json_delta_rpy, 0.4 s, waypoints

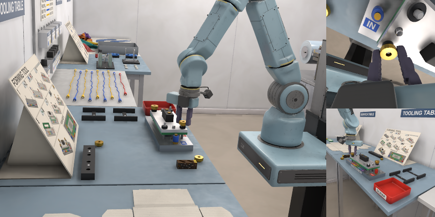R 438 61 89, 0 0 -100, 70 -71 0, 26. Base. Camera 748 1255 480, -18 -94 -27, -98 17 7

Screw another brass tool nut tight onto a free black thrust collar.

{"arm": {"position": {"x": 12.5, "y": 4.9, "z": -0.1}, "rotation": {"roll": 0.0, "pitch": 0.0, "yaw": -52.6}, "grip": 0.00}, "base": {"forward": 0.0, "left": -0.2, "turn_left": 0.0}}
